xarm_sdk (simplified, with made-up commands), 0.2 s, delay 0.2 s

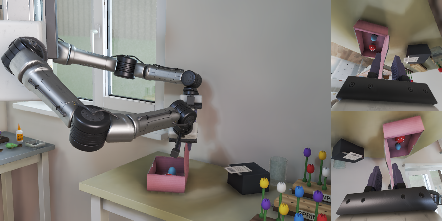R 571 -234 1147, 19 62 -76, -96 28 -1, 28. L 655 75 1161, -7 -33 -94, 98 -21 0, 28. Base. Camera 287 -1632 1573, 15 97 -21, 99 -15 2
right.set_servo_cartesian([570.8, -233.6, 1146.8, -178.9, 40.2, -105.4])
right.set_gripper_position(250)
left.set_servo_cartesian([655.2, 74.7, 1160.9, 180.0, 19.8, 77.7])
left.set_gripper_position(257)
base.move(0.0, 0.0, 0.0)

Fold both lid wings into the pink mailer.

right.set_servo_cartesian([571.0, -233.5, 1146.4, -178.9, 40.1, -105.5])
left.set_servo_cartesian([658.0, 74.8, 1152.8, 179.3, 20.2, 74.3])
